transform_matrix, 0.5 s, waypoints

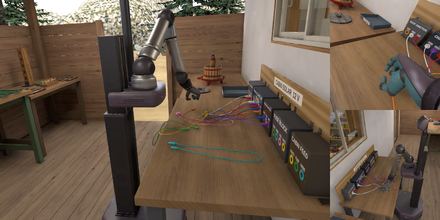R 289 377 855, -17 29 -94, 87 50 0, 8, tips 17 31 106, 18 63 108, 6 43 74, -10 40 66, -21 39 59. Base. Camera 362 -1173 1309, -16 94 -32, 99 15 -5
matrix: -0.468 0.868 -0.168 0.289 0.816 0.497 0.294 0.377 0.339 0.000 -0.941 0.855; gripper: 0.008; thumb: 0.017 0.031 0.106; index: 0.018 0.063 0.108; middle: 0.006 0.043 0.074; ring: -0.010 0.040 0.066; little: -0.021 0.039 0.059
base: 0.000 0.000 0.000

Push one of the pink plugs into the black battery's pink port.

matrix: -0.468 0.868 -0.168 0.288 0.816 0.497 0.294 0.377 0.338 0.000 -0.941 0.855; index: 0.017 0.063 0.108; little: -0.022 0.039 0.059
base: -0.050 -0.120 -0.001
